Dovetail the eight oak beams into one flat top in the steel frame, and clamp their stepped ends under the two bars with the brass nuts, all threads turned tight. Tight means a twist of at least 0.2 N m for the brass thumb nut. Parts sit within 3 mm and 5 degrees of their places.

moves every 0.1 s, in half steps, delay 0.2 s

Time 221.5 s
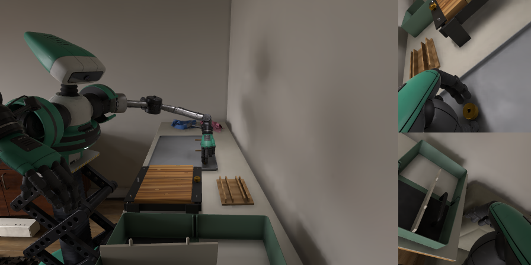C518 R427571353499600501598501482096t515488623i521606624m504606625r487607622l472604602e352587373 L508640548500600500501500600036t515479624i524427626m506428625r490460566l479461560e434572593

L498498501
hold
hold
Lt500497500i500504500m500503500
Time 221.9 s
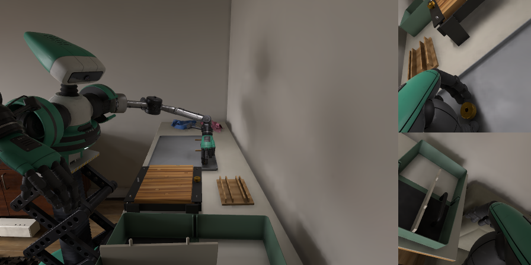C518 R427571353499600501598501482096t515488623i521606624m504606625r487607622l472604602e352587373 L508641548500600500501500600036t515479624i524427626m506428625r490460566l479461560e434573593

Lt500495500i500506500m500505500
Li500506500m500505500
Lt500496500i500506500m500505500
Lt500496500i500506500m500505500
Lt500496500i500506500m500505500
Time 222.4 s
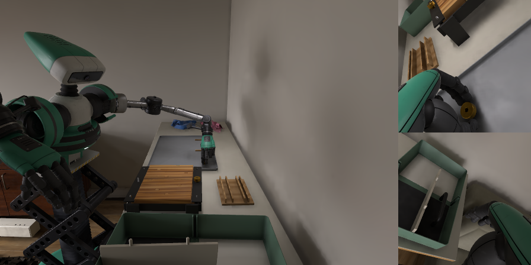C518 R427571353499600501598501482096t515488623i521606624m504606625r487607622l472604602e352587373 L508641548500600500501500600028t515475624i524433626m506432625r490460566l479461560e434573593

Lt500496500i500507500m500505500
L500500500t500498499i500503499m500501499
Lt500493498i499503498m500502498r500499498l500500499
Lt501490497i499503498m500503498r500500497l501500497
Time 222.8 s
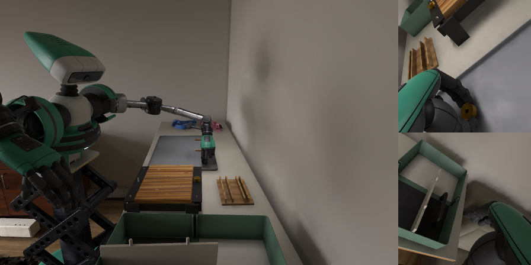C518 R427571353499600501598501482096t515488623i521606624m504606625r487607622l472604602e352587373 L508641548500600500501500600021t515473625i524438626m506436626r490460566l479461560e434573593

Lt501492498m500502499
Lt501494499r500500497
Lm500503499r500500497l500500497
hold
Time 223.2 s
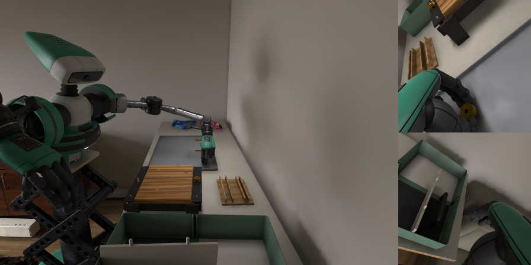C518 R427571353499600501598501482096t515488623i521606624m504606625r487607622l472604602e352587373 L508641548500600500501500600020t515472624i524438625m506436625r490460563l479461557e434573593

Lr500499497
L500494500
L497468499l500499499
L494438495e494470514
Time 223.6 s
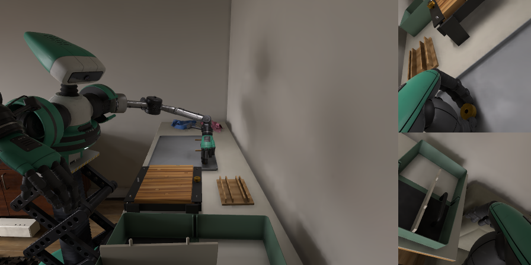C518 R427571353499600501598501482096t515488623i521606624m504606625r487607622l472604602e352587373 L508641548500600500501500600020t515472624i524438625m506436625r490460560l479461554e434573593

L483410478e488458523
L465394456e482456529
L451392438
L442402428t501493498r499499499l500499499
